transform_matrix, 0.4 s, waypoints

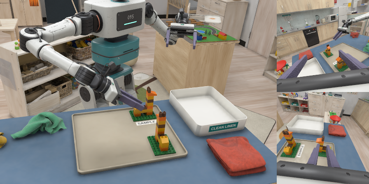R 511 -344 215, 49 66 -57, 80 -60 0, 26. L 417 96 349, 49 -80 -34, -85 -52 -1, 128. Base. Camera 1082 -1072 783, -55 69 -48, 77 64 4
right matrix: 0.341 0.803 0.489 0.511 0.462 -0.596 0.657 -0.344 0.819 0.002 -0.574 0.215; gripper: 0.026
left matrix: 0.170 -0.854 0.491 0.417 -0.296 -0.519 -0.802 0.096 0.940 -0.009 -0.341 0.349; gripper: 0.128
base: 0.000 0.000 0.000

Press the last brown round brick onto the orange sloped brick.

right matrix: 0.336 0.808 0.485 0.485 0.464 -0.590 0.661 -0.379 0.819 0.003 -0.573 0.221; gripper: 0.090
left matrix: 0.170 -0.854 0.492 0.417 -0.296 -0.520 -0.801 0.096 0.940 -0.009 -0.341 0.349
